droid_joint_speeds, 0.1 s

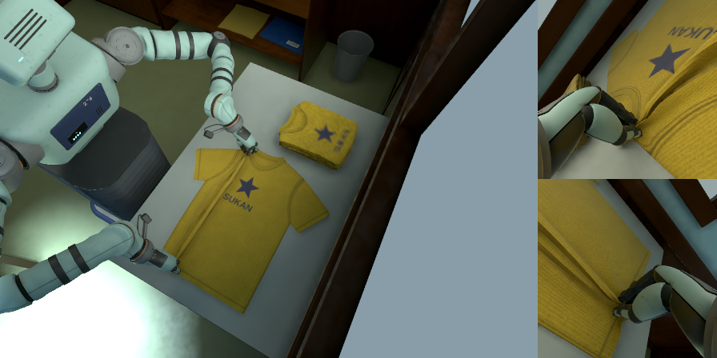R joints 86 75 -81 123 -157 75 -118, 543 -212 18, 0 0 -100, 100 0 0, 1, tips 13 28 105, 18 42 105, 3 42 105. L joints 54 63 -40 121 69 -95 90, 545 217 18, 0 0 -100, -100 1 0, 0, tips 13 -28 105, 18 -41 105, 4 -41 106. Torso joints 127. Base. Camera 846 -211 912, -19 38 -91, 88 47 1

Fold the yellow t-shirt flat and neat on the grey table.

[0.18, 0.03, 0.08, -0.12, 0.29, 0.02, -0.22, 1.00, 0.000, 0.000, 0.000, 0.000, 0.000, 0.000, 0.000, 0.000, 0.000, 0.23, 0.02, 0.05, -0.08, 0.26, -0.17, 0.03, 1.00, 0.000, 0.000, 0.000, 0.000, 0.000, 0.000, 0.000, 0.000, 0.000, 0.001, 0.000, 0.000, 0.00]
